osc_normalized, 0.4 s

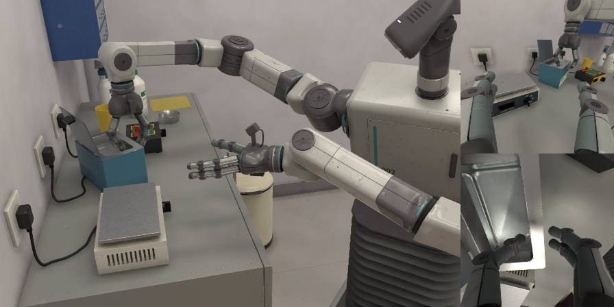R 424 -709 114, 0 1 -100, -94 33 0, 36, tips 0 -27 145, 12 26 146, -12 26 147. L 478 -405 167, 28 -96 -7, -96 -28 0, 126, tips 0 75 146, 12 -74 147, -12 -74 147. Camera 1208 161 609, -75 -51 -43, -55 83 -4

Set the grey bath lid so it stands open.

[-0.002, 0.003, 0.037, 0.000, 0.000, 0.000, 0.35, 0.000, 0.000, 0.000, 0.000, 0.000, 0.000, 0.000, 0.000, 0.000, 0.000, 0.000, 0.000, 0.000, 0.000, 0.000, -1.00, 0.000, 0.000, 0.000, 0.000, 0.000, 0.000, 0.000, 0.000, 0.000]
